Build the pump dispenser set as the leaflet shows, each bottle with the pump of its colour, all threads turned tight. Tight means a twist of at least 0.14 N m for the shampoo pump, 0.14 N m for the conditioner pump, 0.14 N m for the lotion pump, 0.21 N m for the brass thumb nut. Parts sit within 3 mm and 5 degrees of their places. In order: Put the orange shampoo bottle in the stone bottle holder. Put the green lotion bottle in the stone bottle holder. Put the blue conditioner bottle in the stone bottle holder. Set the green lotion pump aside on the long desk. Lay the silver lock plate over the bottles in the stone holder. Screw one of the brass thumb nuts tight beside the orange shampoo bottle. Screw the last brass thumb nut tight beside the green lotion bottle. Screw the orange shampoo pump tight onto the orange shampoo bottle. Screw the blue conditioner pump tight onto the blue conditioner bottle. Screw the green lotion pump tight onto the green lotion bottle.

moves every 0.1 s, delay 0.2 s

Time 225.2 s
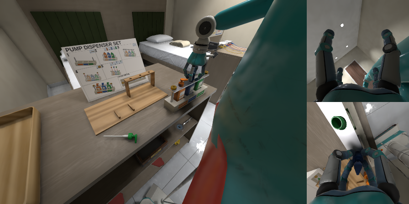C542 R555563370499600500447500415024t500483624i518500624m500520624r480500623e611480334 L460428232581443488498518402126t500573623i573500623m500427623r427500623e441522216 E448541

Rt500513493i482500490m500483490r516500491
Rt500518489i475500484m500475484r524500485
Rt500515491i479500487m500477487r522500487
Rt500515492i479500488m500476487r522500487
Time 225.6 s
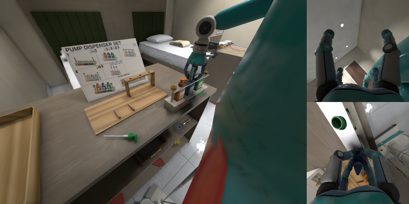C542 R555563370499600500447500415021t500485623i516500623m500518623r482500623e611480334 L460428232581443488498518402126t500573623i573500623m500427623r427500623e441522216 E448541

Rt500516491i478500486m500474484r524500485
Ri477500486r525500485
hold
R500499500500504500500
R500499499500523500500
R499499499500544500500
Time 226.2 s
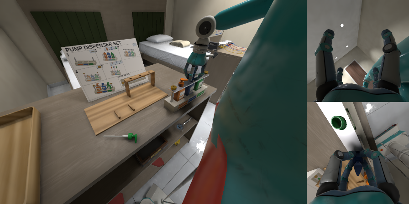C542 R555563370499600500446500416020t500485623i515500622m500518623r482500623e611480334 L460428232581443488498518402126t500573623i573500623m500427623r427500623e441522216 E448541

R499499499501554500500
R500499500501557500500
R500499500500557501500
R500499500500557501500
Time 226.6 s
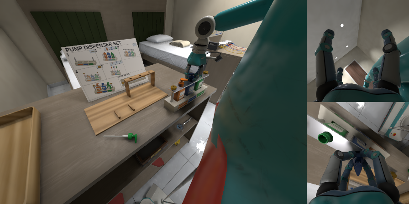C542 R555563370500600501407500464020t500485623i515500622m500518623r482500623e612483333 L460428232581443488498518402126t500573623i573500623m500427623r427500623e441522216 E448541

R500500500500557501500
R500500500500557500500
R500499500500557500500i477501486m499473483r525501484
R500499500501556501500i477501486m499474484
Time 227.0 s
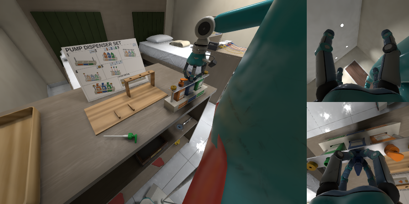C542 R555564370500600500411500546020t500485623i515500622m500518623r482500623e612488332 L460428232581443488498518402126t500573623i573500623m500427623r427500623e441522216 E448541

R501499499501556501500
R501499499500557500500i477501486m499474483r525501484
R500500499500557500500i477501486m499473484r526501484
R500500500500557501500i477501486m499473484r526501484
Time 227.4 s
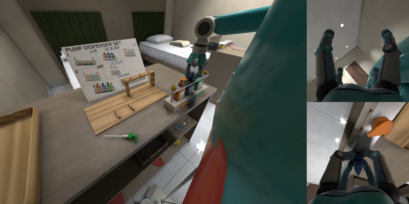C542 R555564370500600500485500599020t500485623i515500622m500518623r482500623e612496328 L460428232581443488498518402126t500573623i573500623m500427623r427500623e441522216 E448541

R500499499500557501500t500517490m499473483r526501483
R501499499500557500500i477501486m499473484r526501484
R501499499500557500500i477501486m499473484r526501484
R500499499501557500500i477501485m499473483r526501483
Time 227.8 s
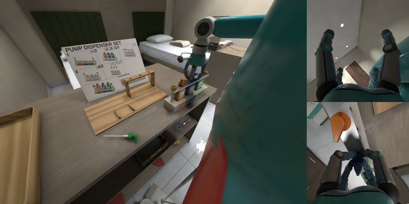C542 R555564370500600500555500584020t500485623i515500622m500518623r482500623e612501326 L460428232581443488498518402126t500573623i573500623m500427623r427500623e441522216 E448541

R500500499501556500500i477501486m498473483r526501483
R501500499500553500500t500513493i482501490m499479488r521501488
R501499499500534500500t500504498i494500497m500492497r507500497
R501499499500512500500t500499500i501500500m500501500r499500500
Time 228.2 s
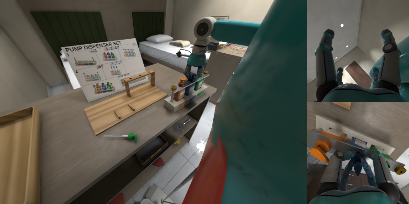C542 R555564370500600501599500515020t500485623i515500622m500518623r482500623e609510322 L460428232581443488498518402126t500573623i573500623m500427623r427500623e441522216 E448541

Rt500498500i502500500m500502500r498500500
R500499499500499500500t500497500i502500500m500503500r497500500
R500500499500497500500t500497500i503500500m500504500r496500500
R500499500500492500500t500489500i511500500m500509500r491500500
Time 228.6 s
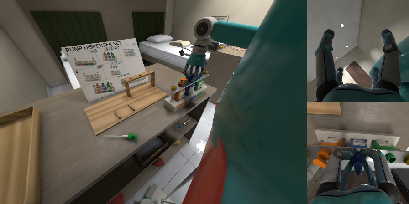C542 R555564370500600500600500496025t500482623i518500623m500521623r480500623e607513320 L460428232581443488498518402126t500573623i573500623m500427623r427500623e441522216 E448541

R501499500500474500500m500507500r493500500
R501498500500455500500t500493500i507500500
R501498500500445500500
R500498500500442500500r499500500
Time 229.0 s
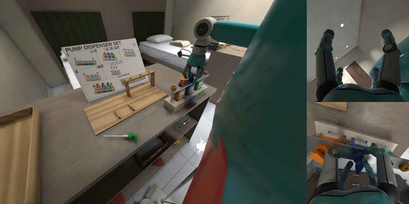C542 R555564370500600500597500522042t500472623i527500623m500528623r473500623e608512321 L460428232581443488498518402126t500573623i573500623m500427623r427500623e441522216 E448541

R500499500500443500500
R500499500500442499500
R500499500500442499500
R500498500499443500500
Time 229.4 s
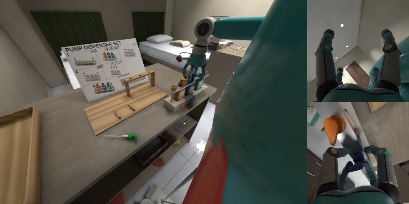C542 R555564370500600501548500588044t500471623i528500623m500529623r472500623e611503325 L460428232581443488498518402126t500573623i573500623m500427623r427500623e441522216 E448541

R501498500499443500500
R501498500500443500500
R501499500500443499500
R500499500500442499500
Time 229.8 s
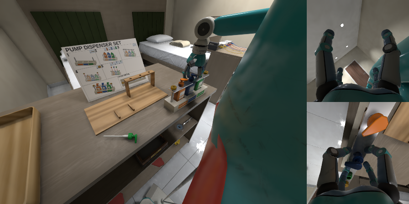C542 R555564370500600500466500594044t500471623i528500623m500529623r472500623e612495328 L460428232581443488498518402126t500573623i573500623m500427623r427500623e441522216 E448541

R500499500500442500500
R500499499499443500500
R501498499500443499500
R500498500500443499500
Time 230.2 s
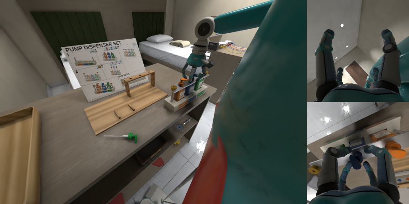C542 R555564370499600500407499536044t500471623i528500623m500529623r472500623e612489331 L460428232581443488498518402126t500573623i573500623m500427623r427500623e441522216 E448541

R500499500500442499500
R500499500500442500500
R500498500500442500500
R501498500499443499500t500504500i496500500m500495500r504500500
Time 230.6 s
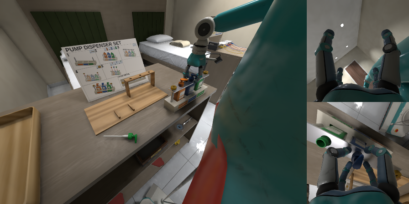C542 R555564370500600501411500454044t500471623i528500623m500529623r472500623e611484334 L460428232581443488498518402126t500573623i573500623m500427623r427500623e441522216 E448541

R500498500500443499500t500512500i488500500m500487500r512500500
R500499500500446500500t500512500i488500500
R501499499500466500500t500509500m500493500r509500500
Rt500506497i490500496m500490495r510500496
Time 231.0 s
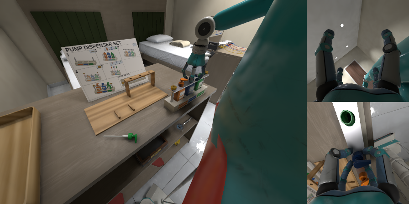C542 R555564370500600501476500403030t500479623i522500623m500522624r478500623e610479335 L460428232581443488498518402126t500573623i573500623m500427623r427500623e441522216 E448541

R500499499500498500500t500513492i481500489m500479488r519500489
R500499500t500520487i472500481m500470480r528500481
Ri472500481
Ri472500481m500471480
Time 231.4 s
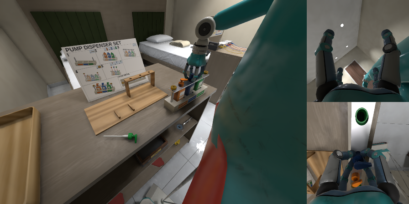C542 R554564370499600500496500400020t500484622i517500622m500517623r483500622e610478336 L460428232581443488498518402126t500573623i573500623m500427623r427500623e441522216 E448541

R500499499500504500500r527500482
R500499499500525500500
R500499500500547500500
R501499500500558501500e504510495
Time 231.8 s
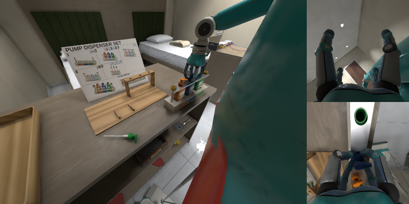C542 R555564370500600500489500401019t500484622i516500622m500517622r484500622e610478336 L460428232581443488498518402126t500573623i573500623m500427623r427500623e441522216 E448541

R501499500501560501500
R501499499501560500500
R500499499500560500500
R500499500500560501500
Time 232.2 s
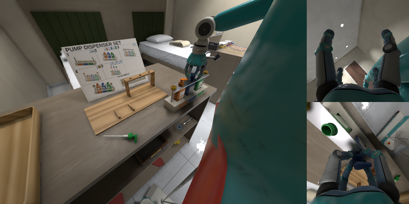C542 R555564370500600501419500442019t500484622i516500622m500517622r484500622e611481334 L460428232581443488498518402126t500573623i573500623m500427623r427500623e441522216 E448541

R500499500500561501500
R501499499500560501500
R500499499500560501500e502516493
R500500499500560500500
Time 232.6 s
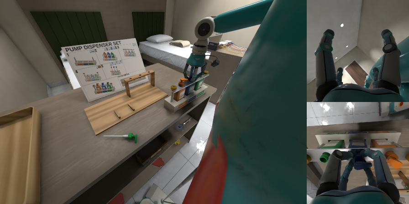C542 R554564370500600500404500526019t500484622i516500622m500517622r484500622e612486332 L460428232581443488498518402126t500573623i573500623m500427623r427500623e441522216 E448541

R500500500500561500500
R501499500501561500500t500517490i475500485m500474484r524500485
R501499499501560501500t500516491i476500486m500475485
R500499499500560501500
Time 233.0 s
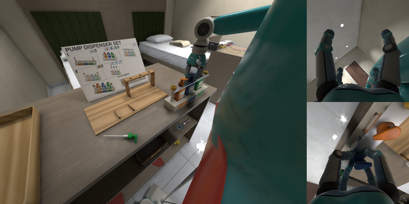C542 R554564370500600500460500592019t500484622i516500622m500517622r484500622e612493330 L460428232581443488498518402126t500573623i573500623m500427623r427500623e441522216 E448541

R500499499500560500500
R500500500500560500500
R500500499500556500500t500513493i480500489m500479489r519500489
R501499499500536500500
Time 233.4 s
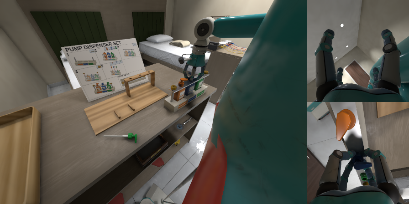C542 R554564370500600500545500589020t500484622i517500622m500517622r484500622e612500326 L460428232581443488498518402126t500573623i573500623m500427623r427500623e441522216 E448541

R501499499501514500500t500515492i477500486m500476486r522500487
Rt500517490i474500483m500473483r525500484
Rt500519488i472500481m500471481r527500482
R501499499499502500500
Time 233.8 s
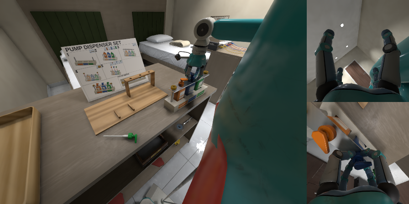C542 R555564370500600501578500562020t500484622i517500622m500517623r484500622e611505324 L460428232581443488498518402126t500573623i573500623m500427623r427500623e441522216 E448541

R501499499499511500500
R501499499500518500500
R501499499500514500500
R501499499500506500500
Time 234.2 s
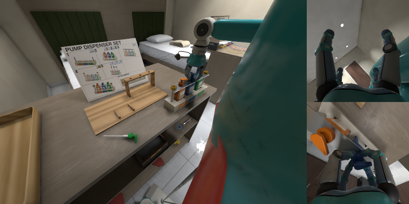C542 R555564370500600500584500554019t500484622i517500622m500517622r484500622e610506324 L460428232581443488498518402126t500573623i573500623m500427623r427500623e441522216 E448541

hold
hold
R501499499500486500500
R501499499500473500500t500515492i478500487m500477487r521500488
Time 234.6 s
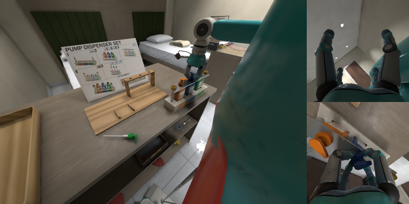C542 R554564370500600500588500548020t500484622i517500622m500517623r484500622e610507323 L460428232581443488498518402126t500573623i573500623m500427623r427500623e441522216 E448541

R501499499500480500500t500505498i492500497m500492497r508500497
R500499500500493500500t500499500i501500500m500501500r499500500
Rt500498500i502500500m500502500r498500500
Rt500497500i503500500m500503500r497500500
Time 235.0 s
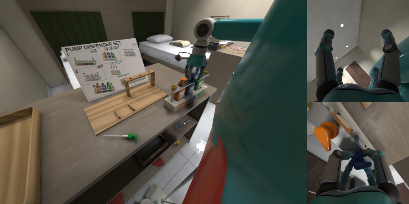C542 R555565370500600500573500569021t500483622i517500623m500517623r483500623e611505324 L460428232581443488498518402126t500573623i573500623m500427623r427500623e441522216 E448541

Rt500497500i504500500m500504500r497500500
Rt500490500i510500500m500510500r491500500
Rm500511500
Rm500507500
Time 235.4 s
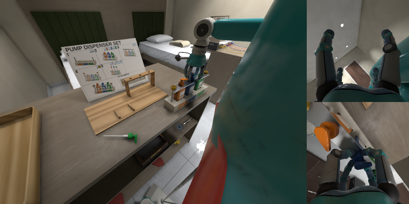C542 R555565370500600500572500569028t500479622i521500623m500521623r479500623e611505325 L460428232581443488498518402126t500573623i573500623m500427623r427500623e441522216 E448541

Rt500496501
Rt500499501m500500501
Rt500499500
Rm500499500r499500500
hold
Rt500500501
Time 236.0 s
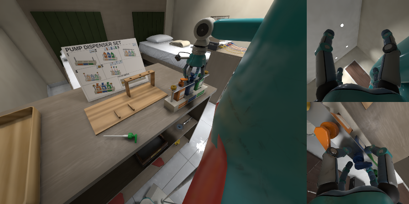C542 R555564370500600500572500569045t500471623i529500623m500529623r472500623e611505325 L460428232581443488498518402126t500573623i573500623m500427623r427500623e441522216 E448541

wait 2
R501488500
R500476499500499500500t500502500i498500501m500498500r502500501
R498463498500496501500t500504498i496500499m500495498r504500499
R495455496500490501500t500509497i489500497m500488496r511500497
R487454490499476502500t500501500i499500500m500500501r501500500
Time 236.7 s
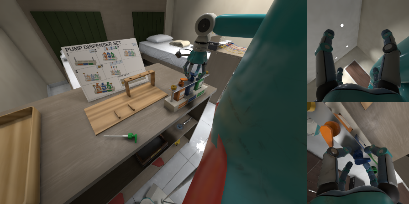C542 R555560370500600500572500569044t500471623i529500623m500528623r472500623e611502325 L460428232581443488498518402126t500573623i573500623m500427623r427500623e441522216 E448541

R478460485499461503500t500498501m500503502
R467472482500453504500
R458485482500451504500
R453494482501450505500
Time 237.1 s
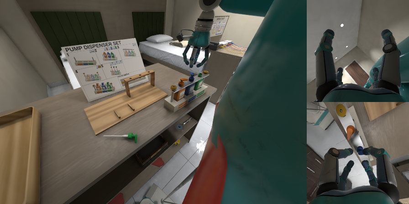C542 R549542366497600499544502590036t500475622i525500622m500524623r476500622e612494329 L460428232581443488498518402126t500573623i573500623m500427623r427500623e441522216 E448541

R452498483502451505500r499500500
R451500482502451506500
R451501481503451506500
R454507476504451506500
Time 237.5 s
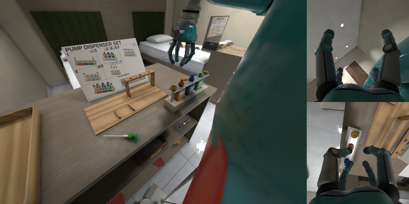C542 R530538358492600497473500596039t500474623i526500623m500526623r474500623e603492338 L460428232581443488498518402126t500573623i573500623m500427623r427500623e441522216 E448541

R459514470504453506500
R467522464504457506500
R474528461505461506500
R478531460505464506500e485526492
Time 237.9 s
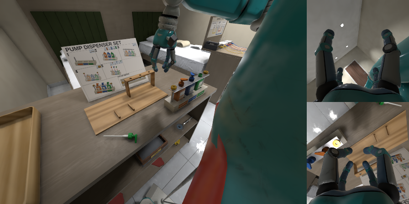C542 R508543346485599494412490547039t500474623i526500623m500526623r473500623e587500343 L460428232581443488498518402126t500573623i573500623m500427623r427500623e441522216 E448541

R479532459505465506500
R479533459505465506500
R479532459506465506500
R479532459507465506500
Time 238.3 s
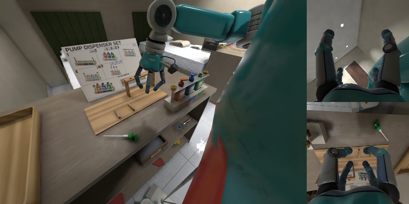C542 R499555331481598492402481501039t500474623i526500623m500526623r473500623e581509341 L460428232581443488498518402126t500573623i573500623m500427623r427500623e441522216 E448541

R480532460507466506500
R481533464506469505500
R484533469505474504500
R489529480503483503500
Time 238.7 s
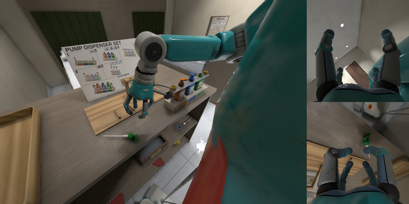C542 R490569313476597491417475450039t500474623i526500623m500526623r473500623e572517337 L460428232581443488498518402126t500573623i573500623m500427623r427500623e441522216 E448541

R495522490502492502500
R498513496
R500505498
R500500500500500500500
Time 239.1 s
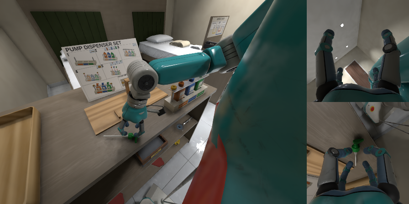C542 R484582304475596489435475428039t500474623i526500623m500526623r473500623e566523333 L460428232581443488498518402126t500573623i573500623m500427623r427500623e441522216 E448541

hold
hold
R501499500
R500500501499501500500m500499499r501500500
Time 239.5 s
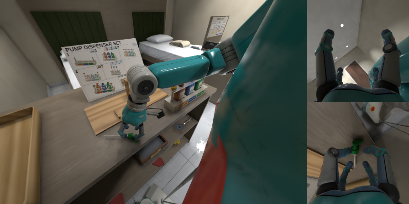C542 R484584303474596489435475428039t500474623i526500623m500526623r473500623e566524333 L460428232581443488498518402126t500573623i573500623m500427623r427500623e441522216 E448541

R497508504494502500500t500503499i494500498m500493498r506500498
R493515507490503500500t500499500i500500501m500499500r500500501
R493516505493503500500t500503499i496500499m500496499r504500499
R495513500t500499501i502500501m500503501r498500501
R498509497
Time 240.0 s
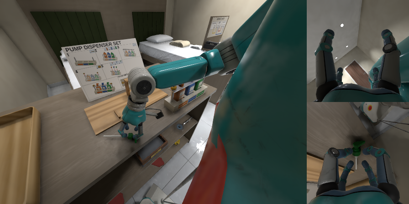C542 R483587305474595483433470432034t500475622i524500622m500523622r476500622e566524332 L460428232581443488498518402126t500573623i573500623m500427623r427500623e441522216 E448541

R499506498t500499501
hold
R500500500
hold
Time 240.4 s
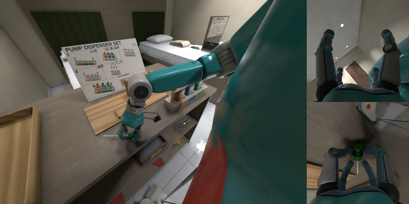C542 R481592305474595481433468433037t500474623i525500623m500525623r475500623e564526331 L460428232581443488498518402126t500573623i573500623m500427623r427500623e441522216 E448541

Rt500509500i492500500m500492500r508500500
Rt500512500i488500500m500488500r512500500
R500499499t500512500i488500500m500488500r512500500
Rt500505498i492500497m500493497r507500497
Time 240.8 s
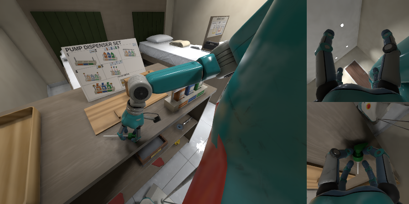C542 R481592305474595481433468433030t500479624i522500623m500522623r478500624e564526331 L460428232581443488498518402126t500573623i573500623m500427623r427500623e441522216 E448541

Rt500508494i486500492m500487492r514500492
R500500499t500513491i479500487m500482488r519500487
Rt500512493i480500489r518500490
R501500499i481500490m500485492r517500491
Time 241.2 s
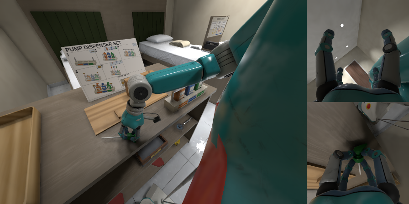C542 R481592305474595481433468433019t500484622i518500623m500516622r483500622e564526331 L460428232581443488498518402126t500573623i573500623m500427623r427500623e441522216 E448541

Ri482500490
hold
R500500500
hold
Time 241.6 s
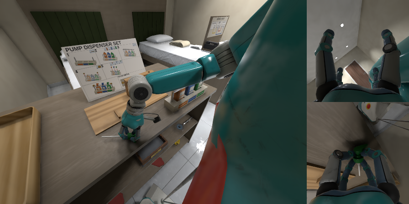C542 R481593305474595481433468433019t500484622i518500623m500516622r483500622e564526331 L460428232581443488498518402126t500573623i573500623m500427623r427500623e441522216 E448541

hold
hold
R501488500500501501500
R501475502500504501500
R500462509500511501500
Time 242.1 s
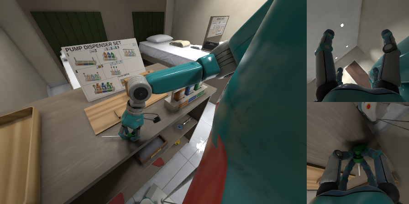C542 R481593305474595481433468433019t500484622i518500622m500516622r483500622e564526331 L460428232581443488498518402126t500573623i573500623m500427623r427500623e441522216 E448541

R501453516500517500500
R501447521500523501500
R503446525499528502500
R509450530498533504500i482499490m501486493r516499491e519491504
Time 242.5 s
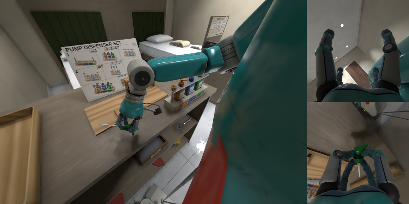C542 R481578309471595485424468444018t500484622i518500622m500516622r483500622e567522334 L460428232581443488498518402126t500573623i573500623m500427623r427500623e441522216 E448541

R516456534497536505500i482499490m501486493r516499491e527492500
R526466538496540507500i482499490m501486493r516499491
R533476541495543509500i482499490m501486493r516499492
R537482541494543512500i482498490m501486493r516498492
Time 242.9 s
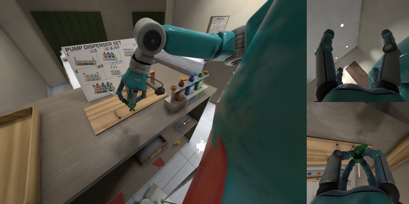C542 R484557322463593498408463485018t500484622i518500622m500516622r484500622e575518336 L460428232581443488498518402126t500573623i573500623m500427623r427500623e441522216 E448541

R538483541493542514500i482498490m501486493r516498492
R538483542492542515500i482498490m501486493r516498492e543502469
R537483542491541517500i482498490m501486493r516498492e535508464
R537484541490539519500i482498490m501486493r516498492e529511461
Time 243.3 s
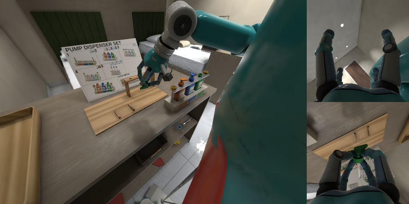C542 R499549340452586516426451545019t500484622i518500622m500516622r484500622e596515329 L460428232581443488498518402126t500573623i573500623m500427623r427500623e441522216 E448541

R538484542490538521500i482498490m501486493r516498492
R538484542489537523500i482498490m501486493r516498492
R538484541489536525500i482498490m501486493r516498492
R538486535488535527500i482498490m501486493r516498492
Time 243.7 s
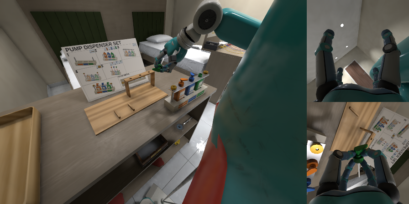C542 R515542359445576534479448583019t500484622i518500622m500516622r484500622e608519313 L460428232581443488498518402126t500573623i573500623m500427623r427500623e441522216 E448541

R538488527487533529500i482498490m501486493r516498492
R538490517487531530500i482498490m501486493r516498492
R538492509487529531500i482497490m501486493r516497492
R537493502486527533500i481497490m501487493r516497492
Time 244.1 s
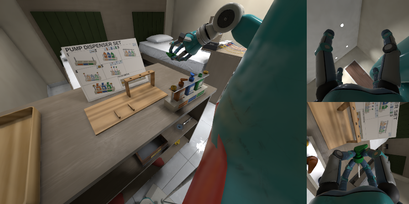C542 R531535375440561551541469586019t500484622i518500622m500516622r484500622e609527298 L460428232581443488498518402126t500573623i573500623m500427623r427500623e441522216 E448541

R538495499486525535500i481497490m502487493r516497492
R538495498486523535500i481497490m502487494r516497492
R539496498486522536500i482497490m502487494r515497492
R540497502487519536500i481497490m502487494r515497492
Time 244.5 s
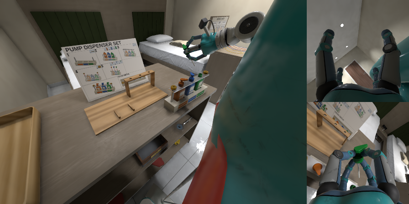C542 R547532377438543565576516562019t500483622i518500622m500515621r484500622e605534280 L460428232581443488498518402126t500573623i573500623m500427623r427500623e441522216 E448541

R540499506488515533500i481497490m502487494r515497492
R532503509492509522500i481497490m502487494r515497492
R522504510497504510500i481497490m502487494r515497492
R512503507500501503500t500510495i484497492m502491496r512497495
